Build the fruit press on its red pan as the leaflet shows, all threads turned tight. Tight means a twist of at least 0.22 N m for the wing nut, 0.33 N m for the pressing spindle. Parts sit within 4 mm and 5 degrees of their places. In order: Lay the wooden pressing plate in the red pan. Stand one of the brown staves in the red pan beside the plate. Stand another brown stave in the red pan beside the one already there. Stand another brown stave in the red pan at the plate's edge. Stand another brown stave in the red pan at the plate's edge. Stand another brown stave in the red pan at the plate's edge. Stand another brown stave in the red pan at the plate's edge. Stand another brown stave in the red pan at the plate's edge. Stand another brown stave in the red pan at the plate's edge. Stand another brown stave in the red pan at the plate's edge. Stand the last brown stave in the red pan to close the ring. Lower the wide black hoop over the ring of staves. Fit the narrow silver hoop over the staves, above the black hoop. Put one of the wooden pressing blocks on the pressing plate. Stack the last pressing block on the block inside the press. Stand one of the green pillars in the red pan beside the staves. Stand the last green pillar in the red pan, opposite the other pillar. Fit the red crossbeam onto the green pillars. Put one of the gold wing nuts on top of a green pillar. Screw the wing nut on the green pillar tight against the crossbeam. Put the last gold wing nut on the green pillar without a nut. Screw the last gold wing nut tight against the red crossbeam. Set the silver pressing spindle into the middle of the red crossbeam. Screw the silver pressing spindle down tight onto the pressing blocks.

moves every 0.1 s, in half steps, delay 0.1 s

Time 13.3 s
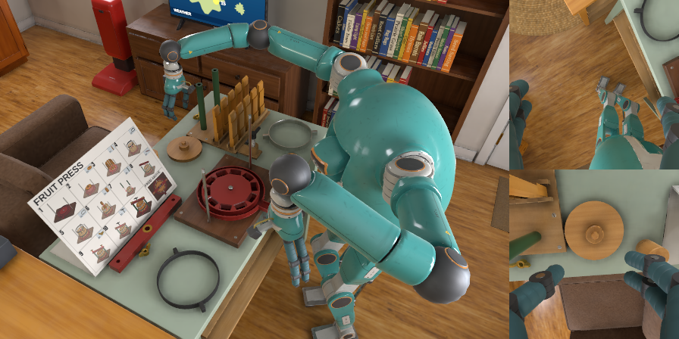C546 R433738559499600498454498411061t500460645i512539647m488539647e506671580 L519689379500600501451500587126t500575645i512426647m488426647e582655346

R502612501
R500590500
R500564500
R500534500
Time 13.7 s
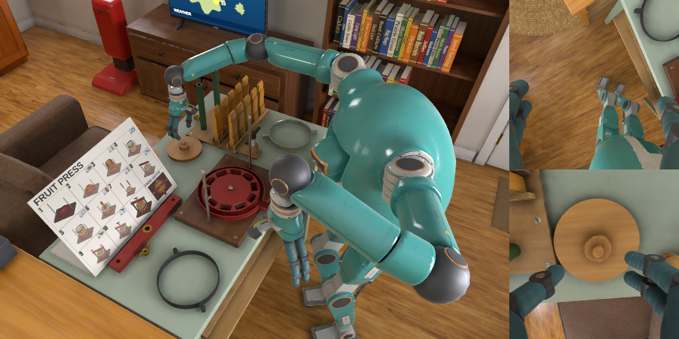C546 R433759559499600498454498411061t500460645i512539647m488539647e505682579 L519689379500600500451500587126t500575645i512426647m488426647e582655346

R500510500500502500500
R500500500
hold
R501502498
R501510494
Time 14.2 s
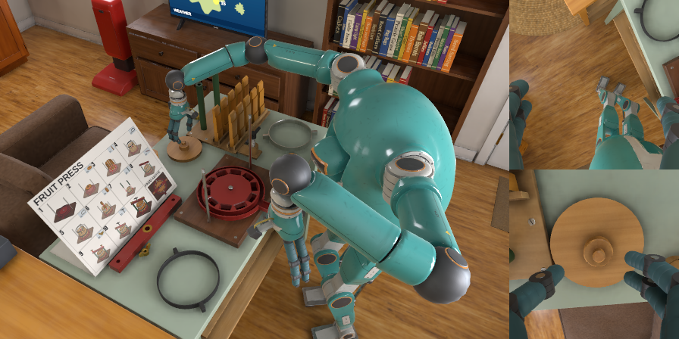C546 R433763559499600498454498411061t500460645i512539647m488539647e505684578 L519689379500600500451500587126t500575645i512426647m488426647e582655346

R502520492
R501530494
R500536496
R502540496
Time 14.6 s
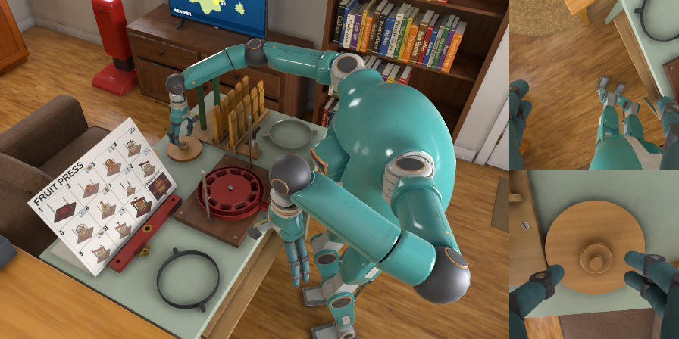C546 R434767558499600498454498411061t500460645i512539647m488539647e504686577 L519689379500600501451500587126t500575645i512426647m488426647e582655346

R500538500
R499522502
R501508498
hold
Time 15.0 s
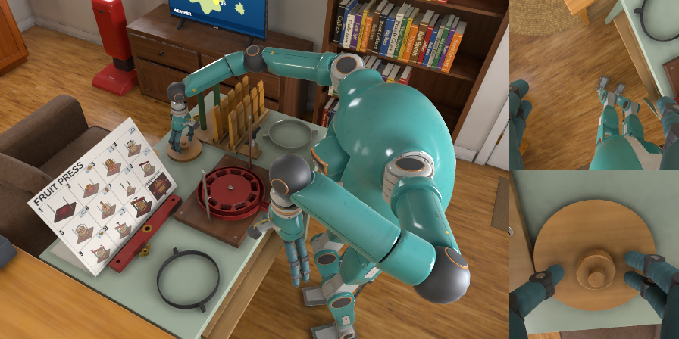C546 R434774557499600498454498411061t500460645i512539647m488539647e503691575 L519689379500600500451500587126t500575645i512426647m488426647e582655346

hold
Rt500504501i500496500m500496500
Rt500505501i500495500m500495500
Rt500505500i500495500m500495500
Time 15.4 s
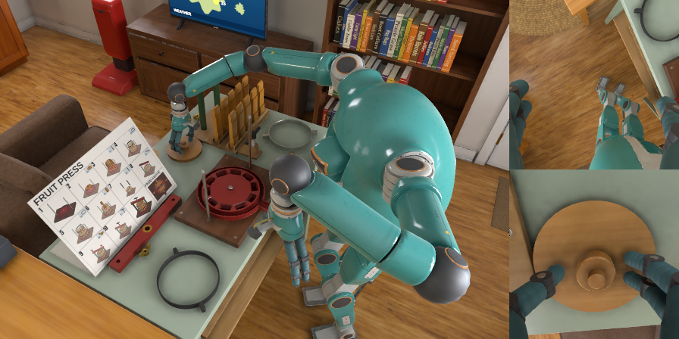C546 R434775557499600498454498411058t500462646i512537647m488537647e504691575 L519689379500600501451500587126t500575645i512426647m488426647e582655346

Rt500505500i500495500m500495500
Rt500506500i500495500m500495500
Rt500505500i500494500m500494500
Rt500506500i500494500m500494500
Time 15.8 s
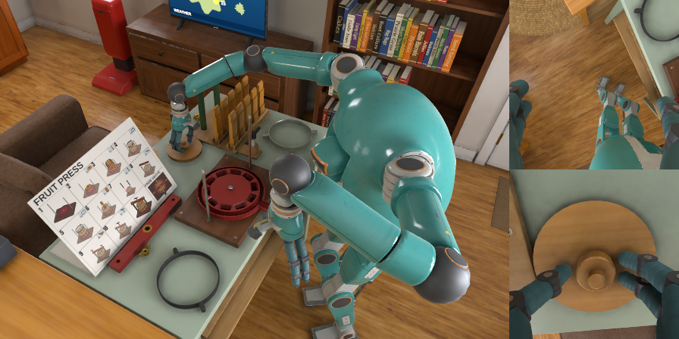C546 R434775557499600498454498411045t500469646i512532647m488532647e504691575 L519689379500600501451500587126t500575645i512426647m488426647e582655346

Rt500506500i500494500m500494500
Rt500506500i500494500m500494500
Rt500506500i500494500m500494500
Rt500501500i500494500m500499500
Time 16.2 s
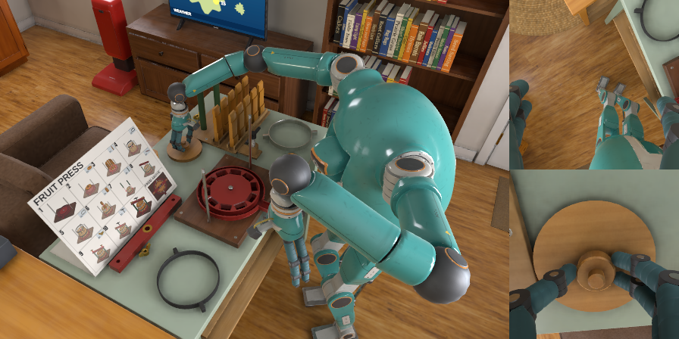C546 R434774557499600498454498411033t500474646i512525647m488526647e504691575 L519689379500600501451500587126t500575645i512426647m488426647e582655346

Rt500511496i500492497m500491497
R499500502t500522491i500485494m500483494
Rt500524490i500484494m500481494
Rt500521492i500486496m500483495
Ri500486495
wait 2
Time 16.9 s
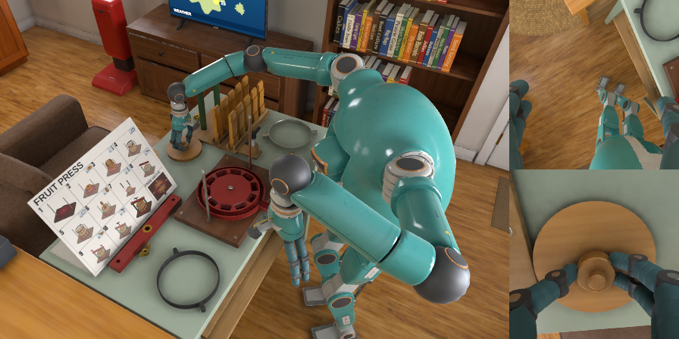C546 R434775558499600498454498411030t500476645i512523646m488525647e504691575 L519689379500600500451500587126t500575645i512426647m488426647e582655346

R501470498500492500500
R503438495500484500500
R517420475499474502500t500522491i500485495m500482494
R539422452500464500500t500523491i500484495m500481494
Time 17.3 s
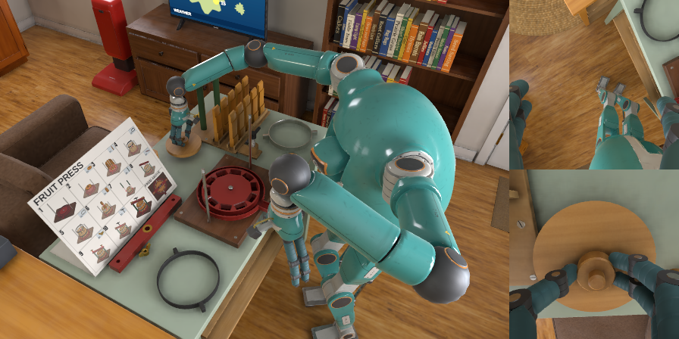C546 R434766557499600498461498408030t500476645i512523646m488525647e504687577 L519689379500600500451500587126t500575645i512426647m488426647e582655346

R558442428500460500500t500526489i500482494m500478493
R570468412501460498500t500528487i500480492m500476491e511462514
R573486405501460498500
R574488403498460499500
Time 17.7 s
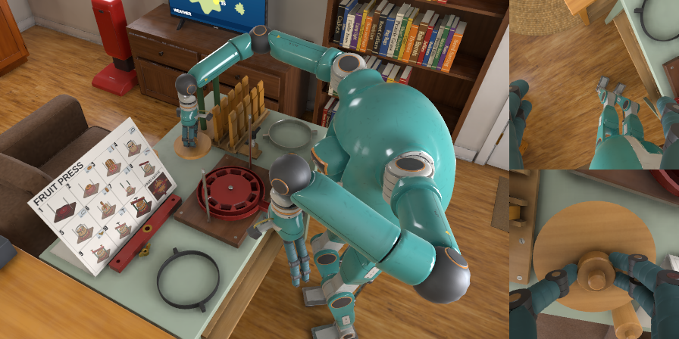C546 R447755540499600498490498401030t500477645i512522646m488525647e507677583 L519689379500600501451500587126t500575645i512426647m488426647e582655346

R577488402498458499500i500480493
R576488404500460500500
R576490404501460498500
R573490405499460497500
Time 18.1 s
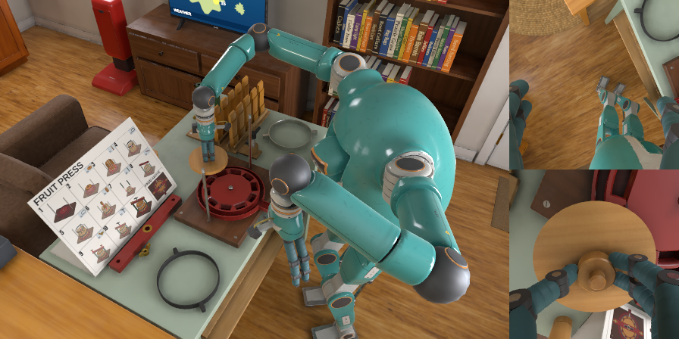C546 R464753519499600498521498402029t500477645i512522646m488525647e506674580 L519689379500600500451500587126t500575645i512426647m488426647e581655346

R573490405498460499500e477492455
R570494412498462499500e477494451
R552508434498470499500
R530520461500480500500
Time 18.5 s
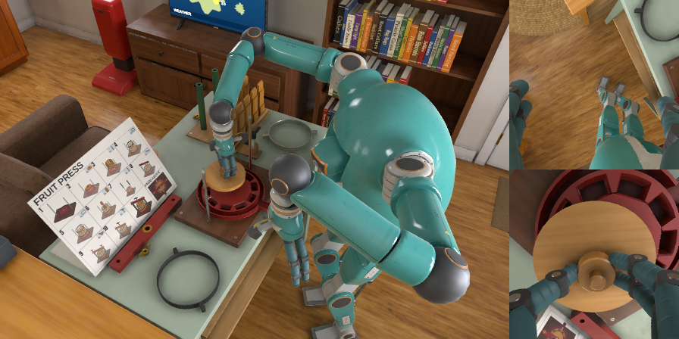C546 R480752499501600498548498413029t500477645i512522646m488525647e502673571 L519689379500600500451500587126t500575645i512426647m488426647e581655346

R515518483
R504506495498498499500
hold
R499498502
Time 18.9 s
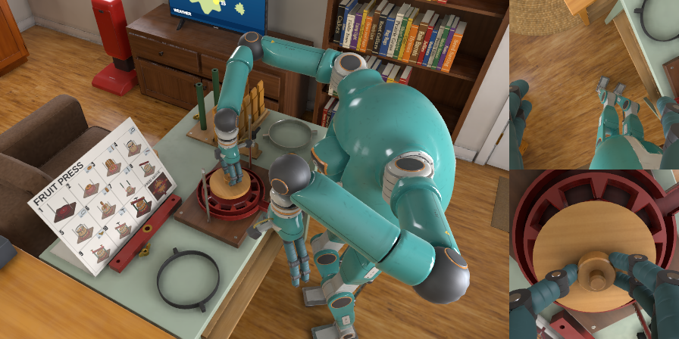C546 R482755496501600498554498416029t500477645i512522646m488525647e500675567 L519689379500600500451500587126t500575645i512426647m488426647e581655346

hold
R502504496
R505510494498500499500
R504514495
R501516498
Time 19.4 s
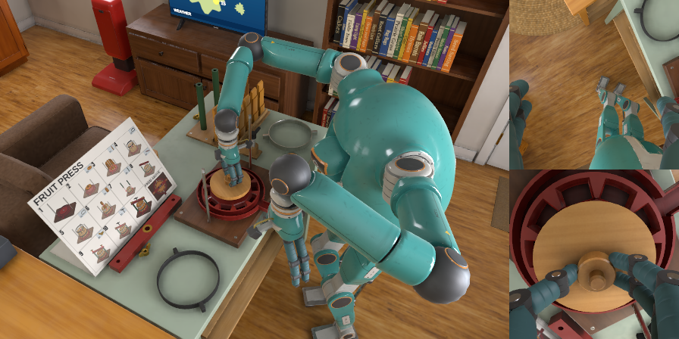C546 R483756495501600497554497416029t500477645i512522646m488525647e500676567 L519689379500600501451500587126t500575645i512426647m488426647e582655346

R500516500
R500516500
R500510500
hold
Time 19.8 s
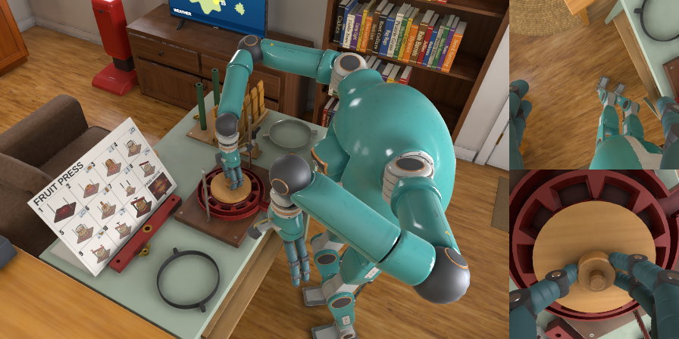C546 R483759495501600496554496416029t500477645i512522646m488525647e499678567 L519689379500600500451500587126t500575645i512426647m488426647e582655346

hold
hold
R501500498t500521492i500485495m500481494
R501502498t500507498i500495499m500493499
Rt500499500i500501500m500501500
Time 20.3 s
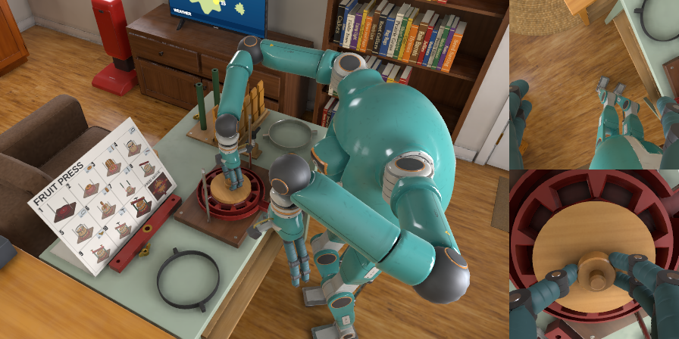C546 R483760495501600497554496416030t500477645i512522646m488525647e499678567 L519689379500600500451500587126t500575645i512426647m488426647e582655346

Rt500498500i500502500m500502500
Rt500498500i500503500m500503500
Rt500497500i500504500m500504500
Rt500492500i500509500m500507500
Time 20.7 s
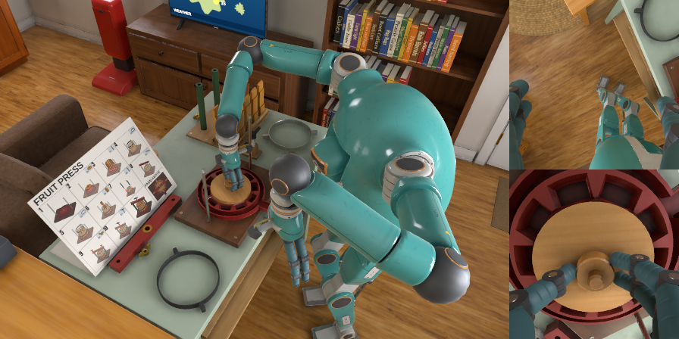C546 R483760495501600496554496416035t500473645i512525646m488527647e499678567 L519689379500600501451500587126t500575645i512426647m488426647e582655346

Rt500492500
R499500502
Rt500498500
R500488500
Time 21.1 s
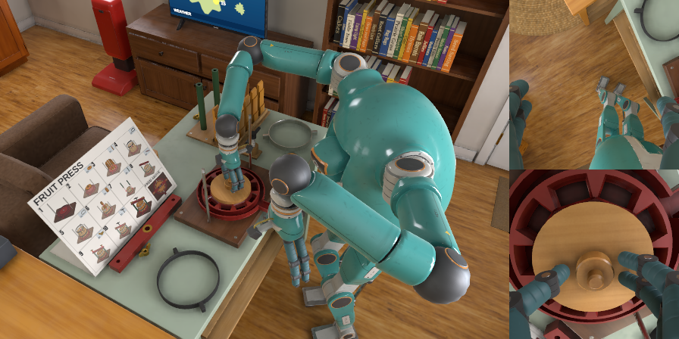C546 R483760495501600496554496416050t500465645i512533647m488533647e499678567 L519689379500600501451500587126t500575645i512426647m488426647e582655346

R500466500i500501500
R499450506500492500500
R497448514499478502500
R494458522501458503500
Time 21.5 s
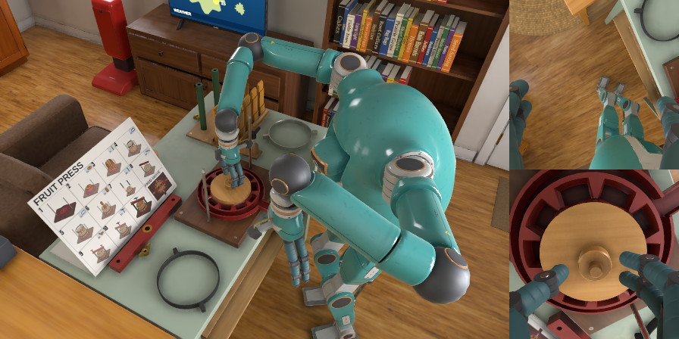C546 R483754496501600496555496417051t500465645i512534647m488534647e500675568 L519689379500600501451500587126t500575645i512426647m488426647e582655346

R492474525501440503500
R491486527501428503500e511488519
R490490529501426503500e510488520
R490490529500426504500e512492521
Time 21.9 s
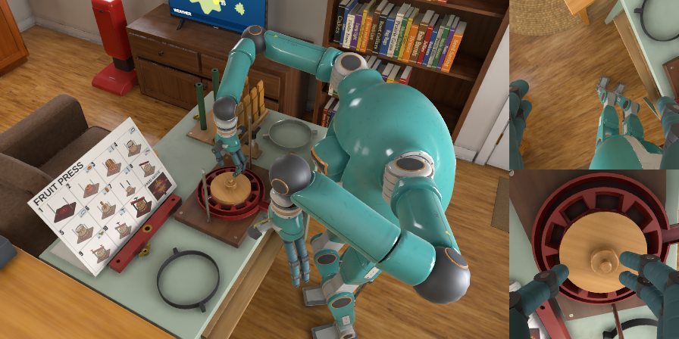C546 R481748501501600497584498446051t500465645i512534647m488534647e503671573 L519689379500600501451500587126t500575645i512426647m488426647e582655346

R492494530501424503500
R490488529501424503500
R492494530501426503500
R490492529501426503500
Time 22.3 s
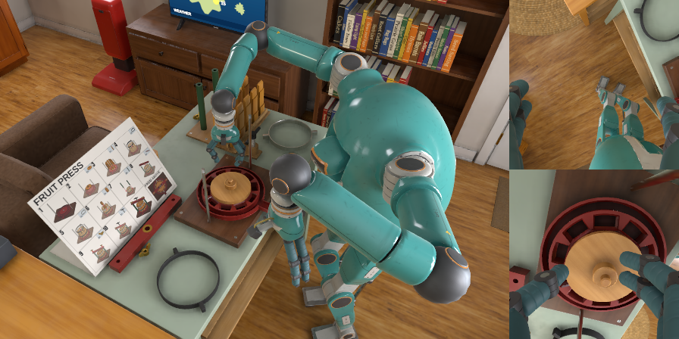C546 R479745507500600498600500500051t500465645i512534647m488534647e505670577 L519689379500600501451500587126t500575645i512426647m488426647e582655346

R490492529503424504500
R492492530503426504500e514490518
R492492530501424503500
R492490530501424503500
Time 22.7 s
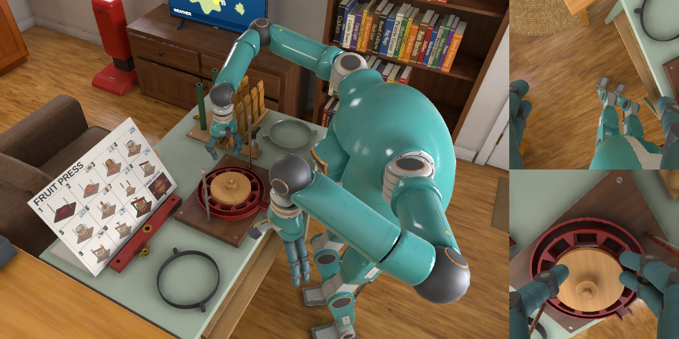C546 R477744514499600499585501553051t500465645i512534647m488534647e508669582 L519689379500600501451500587126t500575645i512426647m488426647e582655346

R494492530504426502500
R494490530504426502500
R495492529502426501500
R497492530502426501500
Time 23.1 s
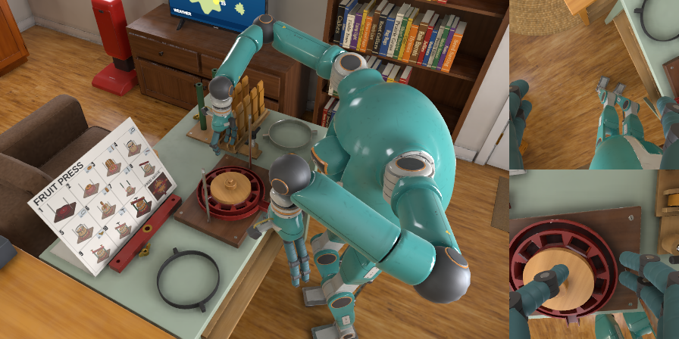C546 R476742520498600500542501591051t500465645i512534647m488534647e511669586 L519689379500600501451500587126t500575645i512426647m488426647e582655346

R497492530504424502500e515490519
R498490530504424502500
R498490530504424502500
R498490530504426502500
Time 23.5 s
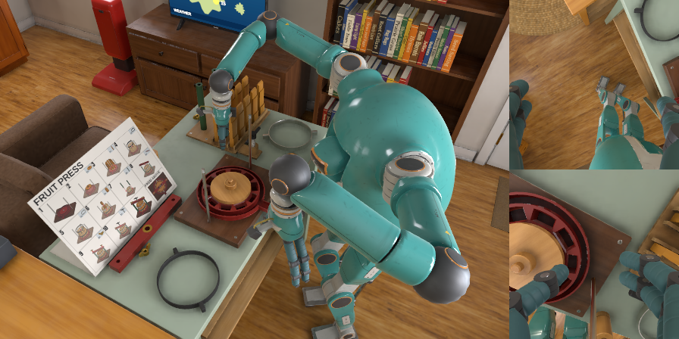C546 R475740527497600501487499599051t500465645i512534647m488534647e514667590 L519689379500600501451500587126t500575645i512426647m488426647e581655346

R500492531504426500500
R503492530504426500500
R503492530504424500500
R507488541504434500500e529486523
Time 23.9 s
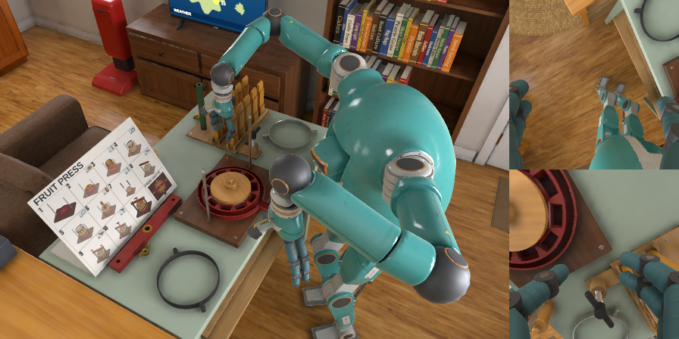C546 R475738534496600502436496577051t500465645i512534647m488534647e519667595 L519689379500600501451500587126t500575645i512426647m488426647e582655346

R512482562503452499500
R519476583500470500500
R527476600
R527482595
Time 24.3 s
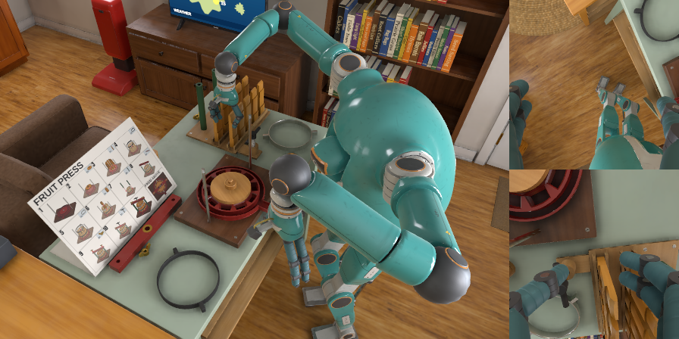C546 R478734547495600502412495548051t500465645i512534647m488534647e529664602 L519689379500600501451500587126t500575645i512426647m488426647e582655346

R520496572
R513504542503500499500
R505502518
hold
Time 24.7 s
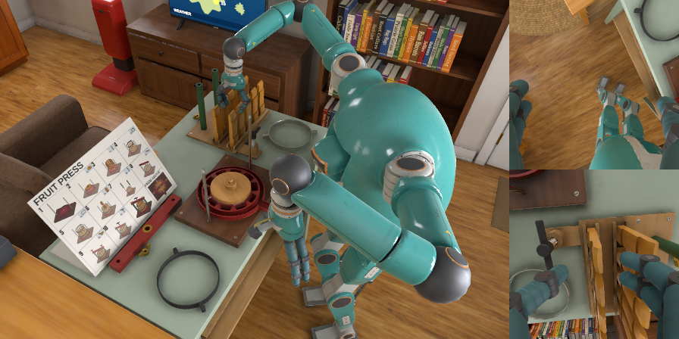C546 R482732563495600502412495547051t500465645i512534647m488534647e542661610 L519689379500600501451500587126t500575645i512426647m488426647e582655346

R498500499500500500500
hold
R498508499t500505500i500495500m500494499
R494520499500498500500
R492530498t500505500i500495500m500495500
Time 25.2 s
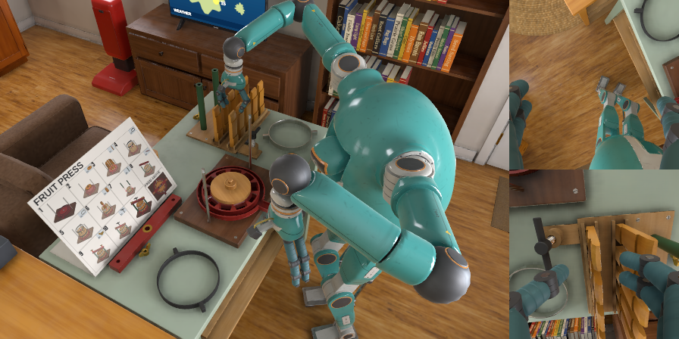C546 R482733563495600503412495547050t500466645i512533647m488533647e542661610 L519689379500600500451500587126t500575645i512426647m488426647e582655346

R494536499500498500500t500505500i500495500m500495500
R498538499t500505500i500495500m500496500
R500536500t500505500i500495500m500495500
R500526500t500505500i500495500m500495500
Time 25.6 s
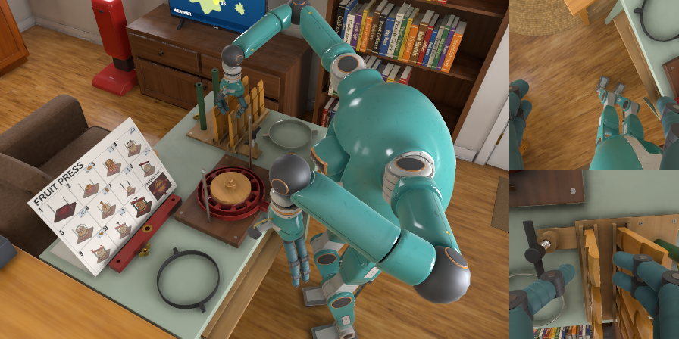C546 R481740563496600503411495545036t500473645i512527647m488526646e539664609 L519689379500600501451500587126t500575645i512426647m488426647e582655346

R500512500t500505500i500495500m500495500
Rt500505500i500495500m500495500
R500500500t500505500i500495500m500495500
Rt500505500i500495500m500495500
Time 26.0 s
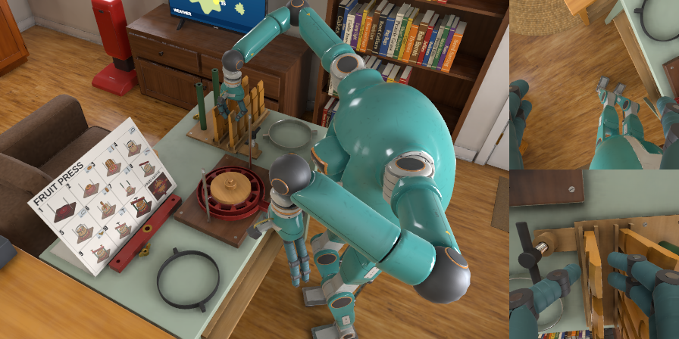C546 R481744563496600503411495545025t500479645i512521647m488521646e539665609 L519689379500600501451500587126t500575645i512426647m488426647e582655346

Rt500505500i500495500m500495500
Rt500505500i500495500m500495500
Rt500505500i500495500m500495500
Rt500505500i500495500m500495500
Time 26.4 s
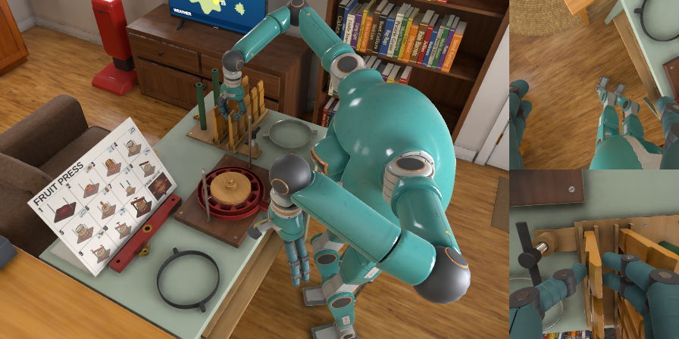C546 R481744563495600503411495545013t500485645i512515647m488515647e539665609 L519689379500600501451500587126t500575645i512426647m488426647e582655346

Rt500499500i500495500m500495500
Rt500506497i500496498m500496498
Rt500517492i500489495m500489495
Rt500527485i500482491m500482491
